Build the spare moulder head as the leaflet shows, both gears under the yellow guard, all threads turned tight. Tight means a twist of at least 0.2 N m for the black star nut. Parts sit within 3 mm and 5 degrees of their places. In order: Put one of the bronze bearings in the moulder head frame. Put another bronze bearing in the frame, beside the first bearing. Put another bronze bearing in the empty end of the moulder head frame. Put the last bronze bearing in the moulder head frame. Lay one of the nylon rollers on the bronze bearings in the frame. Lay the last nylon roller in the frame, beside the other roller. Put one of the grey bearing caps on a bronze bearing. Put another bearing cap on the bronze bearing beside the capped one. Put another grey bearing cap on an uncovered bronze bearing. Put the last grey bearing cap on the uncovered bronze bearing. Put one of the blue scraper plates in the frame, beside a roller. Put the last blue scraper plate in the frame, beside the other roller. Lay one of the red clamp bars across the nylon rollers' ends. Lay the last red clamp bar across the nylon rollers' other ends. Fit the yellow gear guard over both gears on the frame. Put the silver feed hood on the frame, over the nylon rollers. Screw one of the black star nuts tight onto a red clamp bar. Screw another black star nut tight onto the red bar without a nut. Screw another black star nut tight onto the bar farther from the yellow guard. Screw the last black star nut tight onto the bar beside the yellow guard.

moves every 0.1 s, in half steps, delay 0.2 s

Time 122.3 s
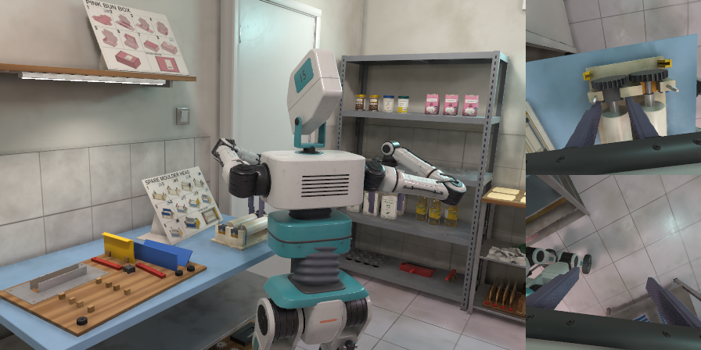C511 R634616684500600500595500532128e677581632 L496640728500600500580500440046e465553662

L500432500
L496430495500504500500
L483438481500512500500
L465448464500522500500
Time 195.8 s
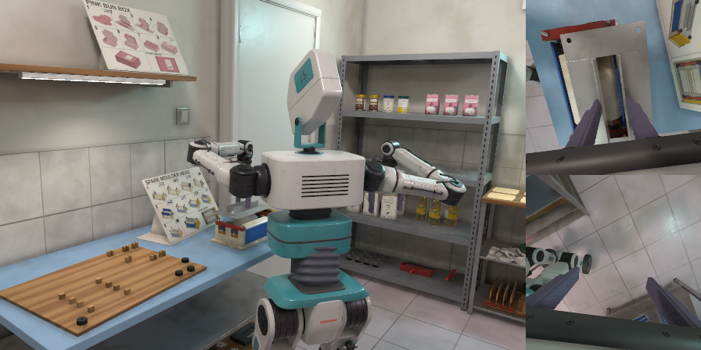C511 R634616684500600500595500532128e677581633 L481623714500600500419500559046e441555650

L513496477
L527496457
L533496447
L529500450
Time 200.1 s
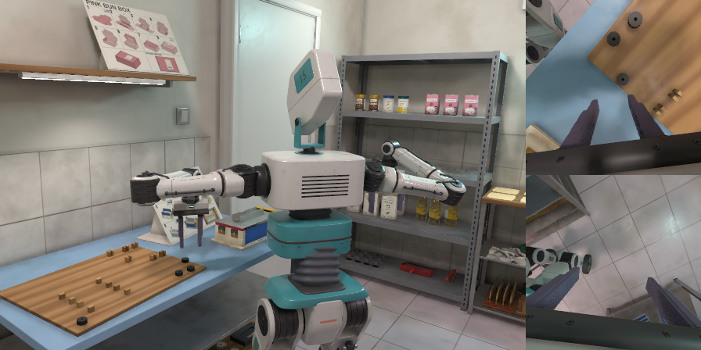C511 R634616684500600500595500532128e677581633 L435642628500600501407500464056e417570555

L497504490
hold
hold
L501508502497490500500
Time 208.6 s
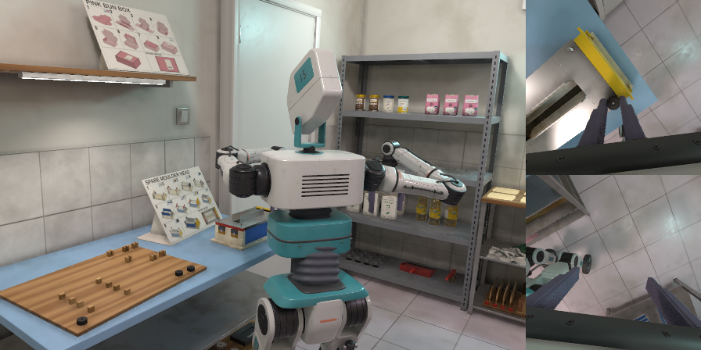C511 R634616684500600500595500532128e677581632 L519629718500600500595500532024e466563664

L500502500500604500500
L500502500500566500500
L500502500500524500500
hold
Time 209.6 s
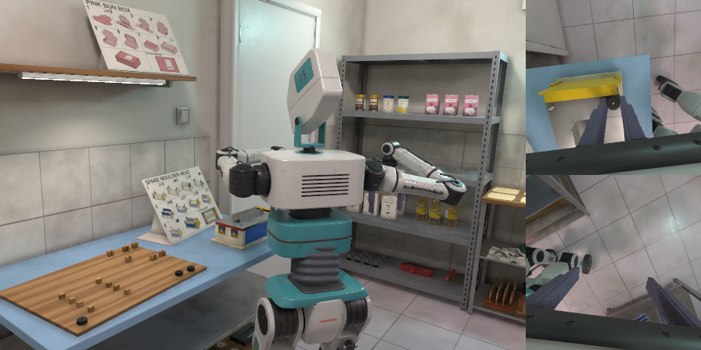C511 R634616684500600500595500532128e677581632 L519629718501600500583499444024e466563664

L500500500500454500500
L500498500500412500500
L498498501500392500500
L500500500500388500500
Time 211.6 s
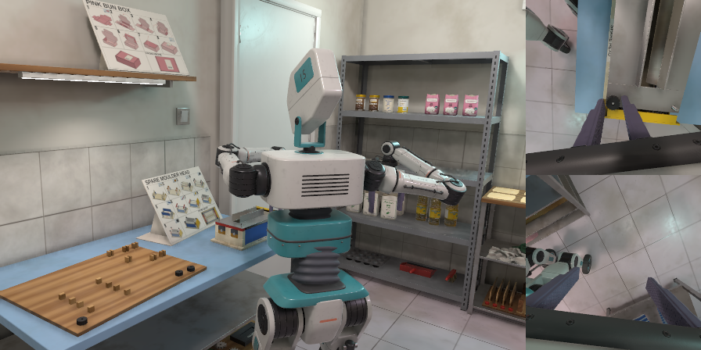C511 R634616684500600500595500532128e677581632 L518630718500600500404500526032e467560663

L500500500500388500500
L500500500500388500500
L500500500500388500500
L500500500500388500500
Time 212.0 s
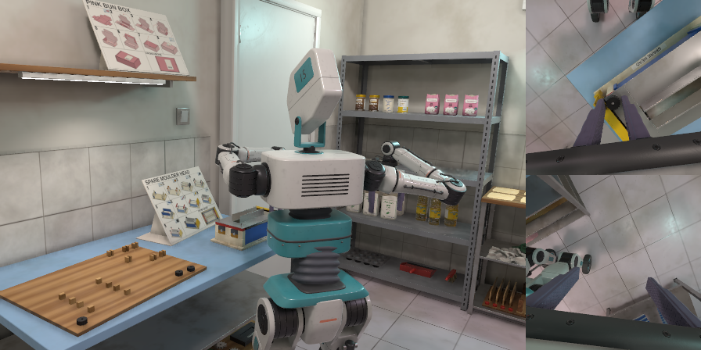C511 R634616684500600500595500532128e677581632 L518630718500600500422500438032e467558663

L500500500498388501500
L500500500498390501500
L500500500500390500500
L500500500500396500500
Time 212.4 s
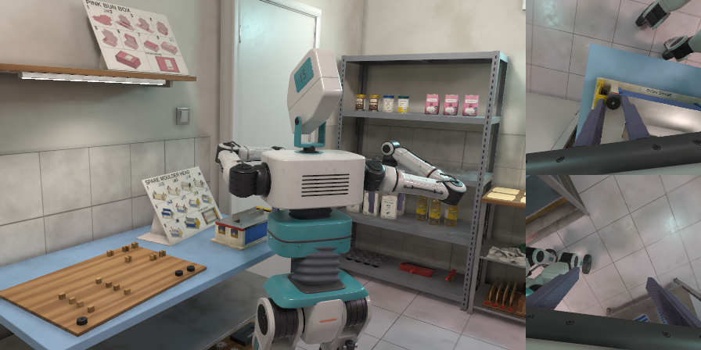C511 R634616684500600500595500532128e677581632 L518630718500600500483500401032e467557663

L500500500500434500500
L500500500500476500500
hold
hold
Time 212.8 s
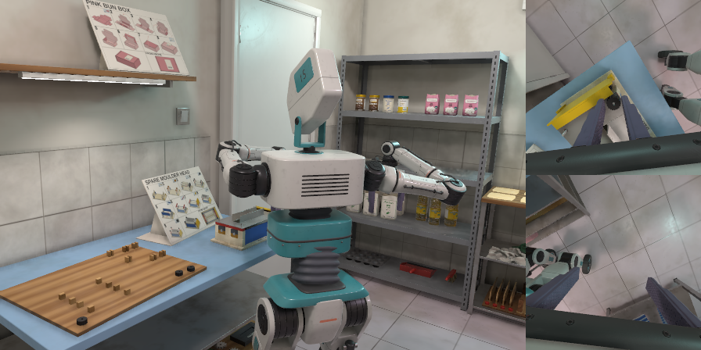C511 R634616684500600500595500532128e677581632 L519630718500600500551500414032e467556663

L500500500500500500481
hold
hold
hold
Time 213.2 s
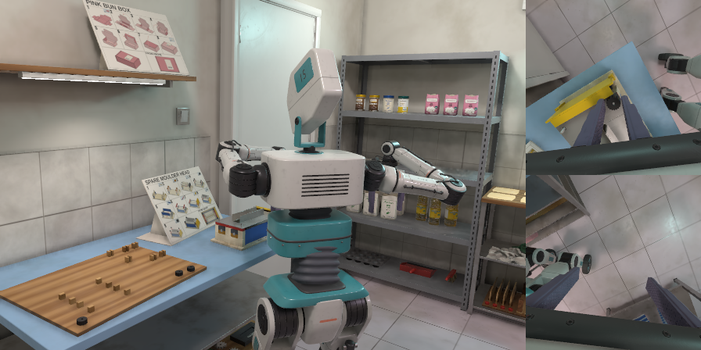C511 R634616684500600500595500532128e677581632 L519630718500600500552500414029e467556663

L500500500500508500500
L500500500500548500500
L500500500500588500500
L500500500500608500500
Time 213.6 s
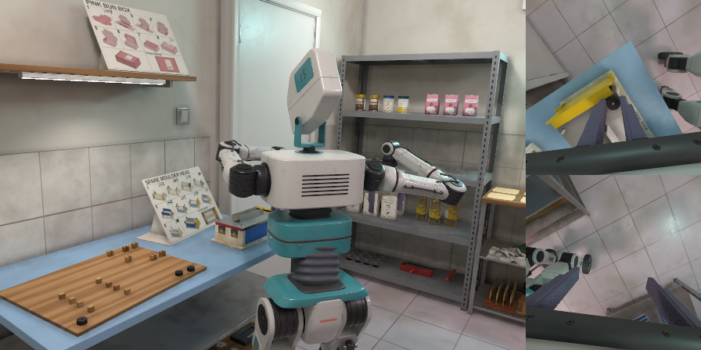C511 R634616684500600500595500532128e677581632 L519630718500600500538500408026e467556663

L500500500500612500500
L500500500500612500500
L500500500500610500500
L500500500500610500500
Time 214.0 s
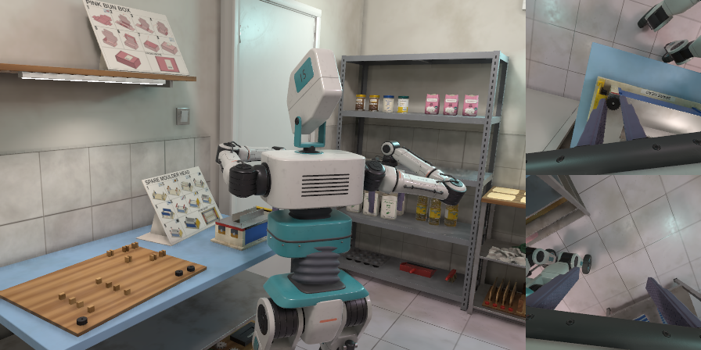C511 R634616684500600500595500532128e677581632 L519630718500600500459500409026e467558663

L500500500500612500500
L500500500500612500500
L500500500500612500500
L500500500500612500500
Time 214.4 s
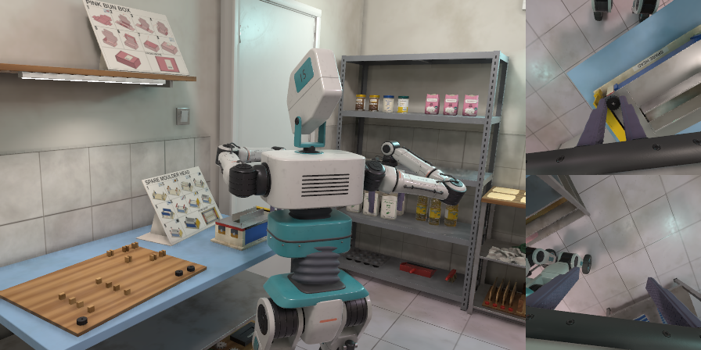C511 R634616684500600500595500532128e677581632 L519630718500600500409500459026e467559664

L500500500500612500500
L500500500500612500500
L500500500500612500500
L500500500500612500500
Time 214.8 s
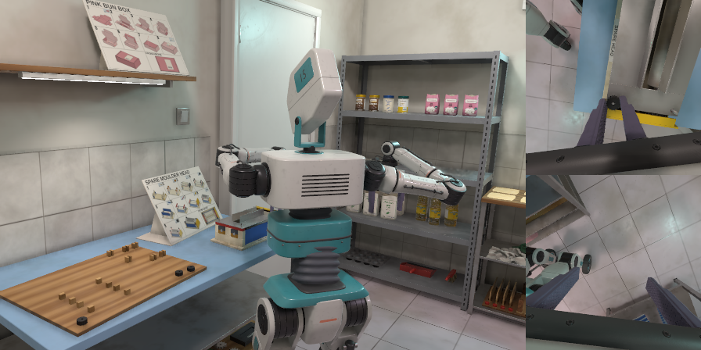C511 R634616684500600500595500532128e677581632 L519630718500600500413500550026e466561664

L500498500500612500500
L500498500500612500500
L500498500500612500500
L500498500500610500500
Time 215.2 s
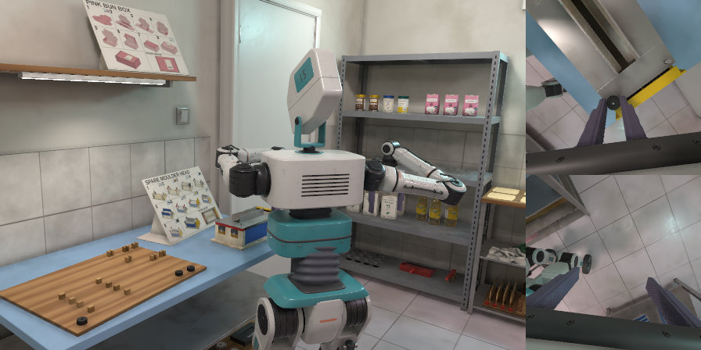C511 R634616684500600500595500532128e677581632 L519630718500600500479500598026e466562664

L500498500500610500500
L500498500500612500500
L500498500500612500500
L500498500500612500500
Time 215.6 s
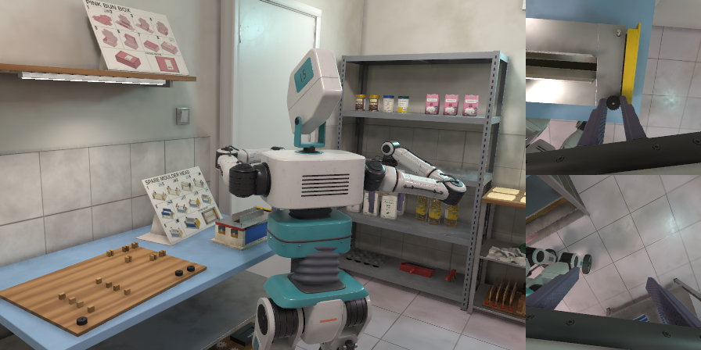C511 R634616684500600500595500532128e677581632 L519630718500600500549500587026e466562664

L500498500500612500500
L500498500500612500500
L500498500500612500500
L500498500500612500500
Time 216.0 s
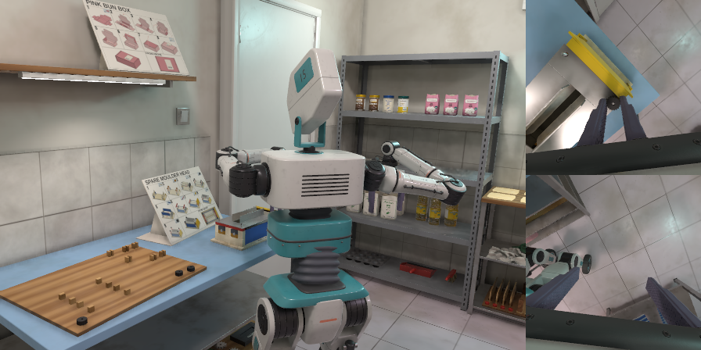C511 R634616684500600500595500532128e677581632 L519630718500600500598500522026e466563664

L500498500500604500500
L500498500500566500500
hold
hold
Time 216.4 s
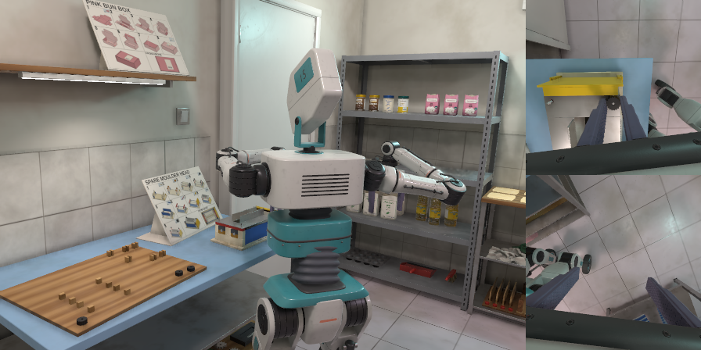C511 R634616684500600500595500532128e677581632 L519630718500600500583500445026e466564664

hold
hold
hold
L500496500
hold
hold
L500496500500500500510
L500496500500500500506
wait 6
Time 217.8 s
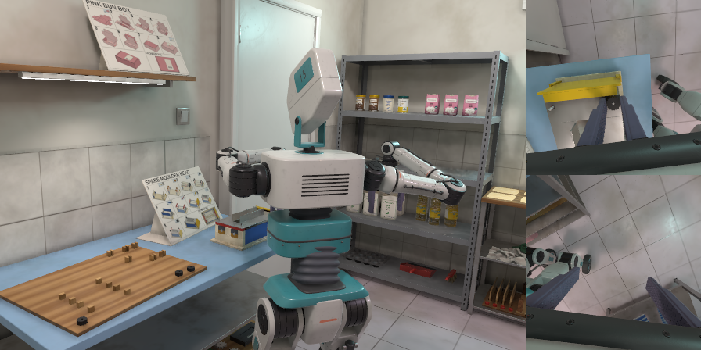C511 R634616684500600500595500532128e677581632 L519630718500600500583500444026e466564664

L500502500500476500500
L500502500500432500500
L499500498500400500500
L499500498500390500500
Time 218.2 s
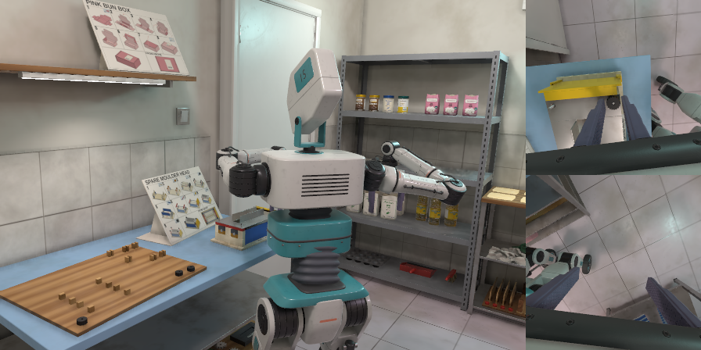C511 R634616684500600500595500532128e677581632 L519629718500600500590500456032e466563664

L500500500500388500500
L500500500500388500500
L500500500500388500500
L500500500500388500500
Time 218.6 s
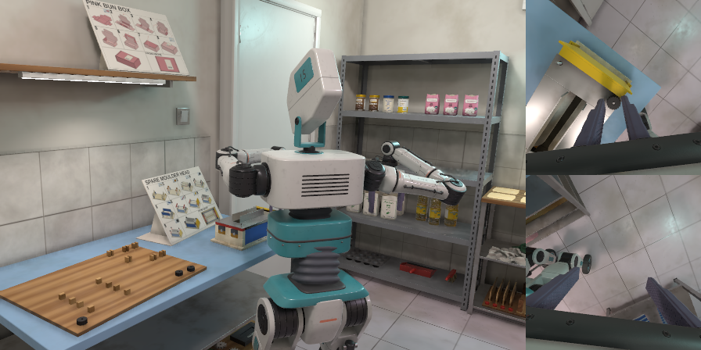C511 R634616684500600500595500532128e677581632 L518629718500600500597500526032e466563664

L500500500500388500500
L500500500500388500500e498492497
L500500500502388499500
L500500500500390500500
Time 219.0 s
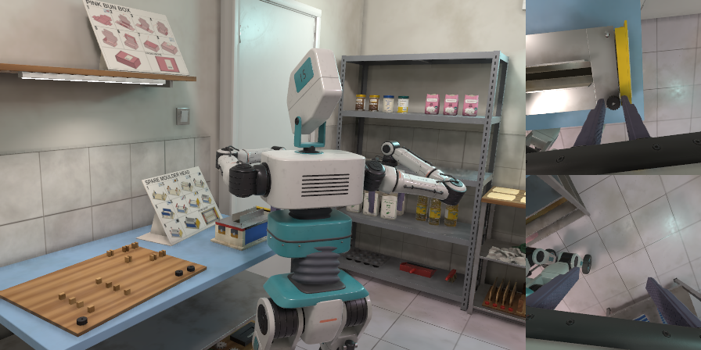C511 R634616684500600500595500532128e677581632 L518629718500600500546500589032e466562664

L500500500499390498500
L502500499500388500500
L500500500500388500500
L501500502500388500500
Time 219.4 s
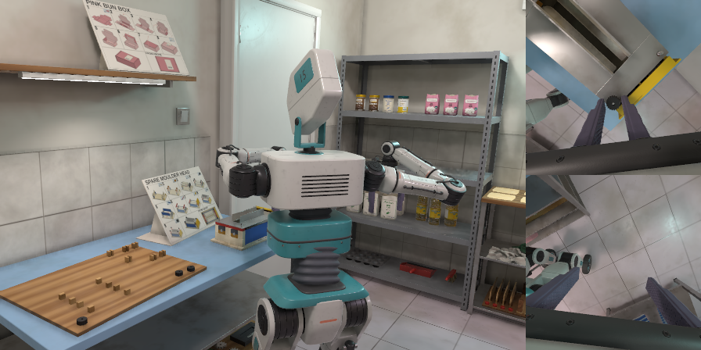C511 R634616684500600500595500532128e677581632 L518629718500600500455500589032e466561664

L498500501500388500500
L500500500500388500500
L500500500500388500500
L500500500500390500500
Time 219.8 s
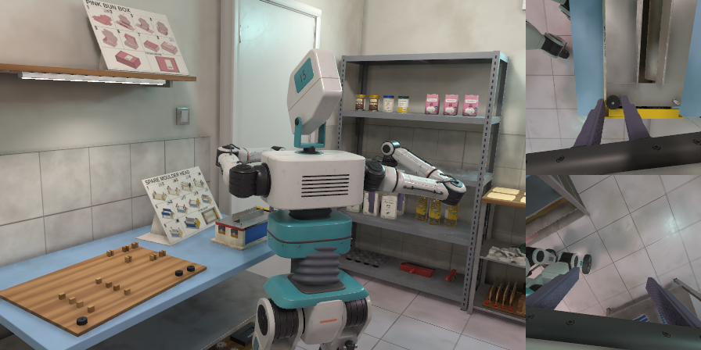C511 R634616684500600500595500532128e677581632 L518629718500600500404500527032e467560664

L500500500500390500500
L500500500500388500500
L500500500500388500500e502486499
L500500500500388500500
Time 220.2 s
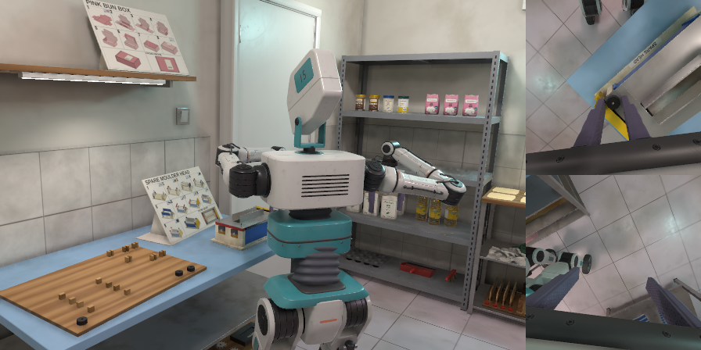C511 R634616684500600500595500532128e677581632 L519629718500600500410500456032e467559663

L502498499498388501500
L502500499498388501500
L500500500500390500500
L498500501500390500500
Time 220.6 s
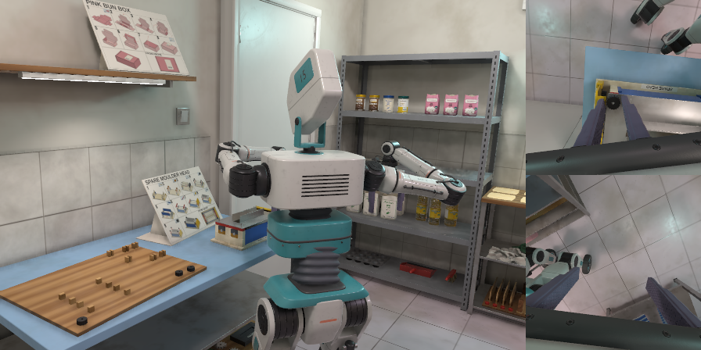C511 R634616684500600500595500532128e677581632 L519629718500600500483500401032e468557663

L497500500500414500500
L500500500500458500500
L500500500500488500500
hold
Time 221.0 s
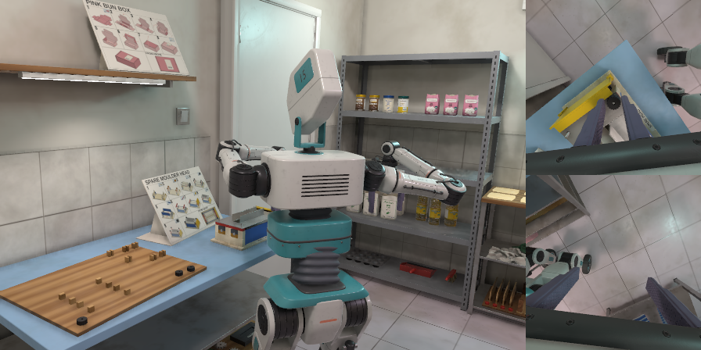C511 R634616684500600500595500532128e677581632 L519629718500600500547500412032e467555663

hold
L500500500500502500481
hold
L500500500500500500500
hold
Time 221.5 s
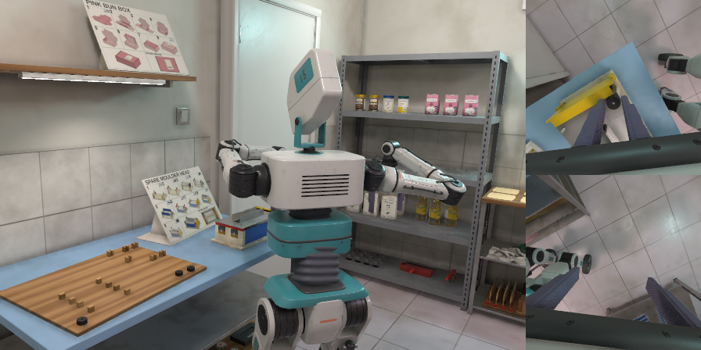C511 R634616684500600500595500532128e677581632 L519629718500600500551500414032e467555663

hold
hold
L500500500500524500500
L500500500500570500500
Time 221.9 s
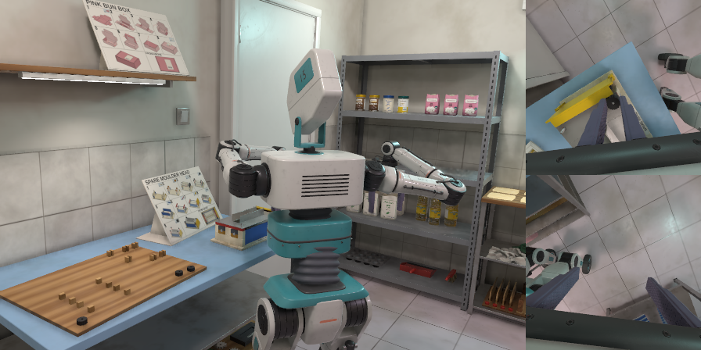C511 R634616684500600500595500532128e677581632 L519629718500600500551500414024e467555663

L500500500500600500500
L500500500500610500500
L500500500500612500500
L500500500500612500500
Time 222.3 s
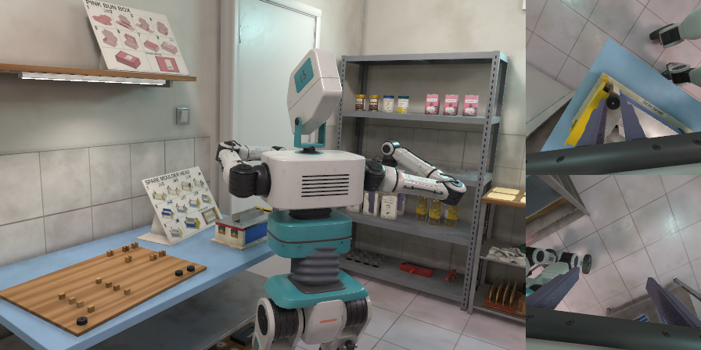C511 R634616684500600500595500532128e677581632 L519629718500600500500500400024e467556663

L500500500500612500500
L500500500500612500500
L500500500500612500500
L500500500500610500500
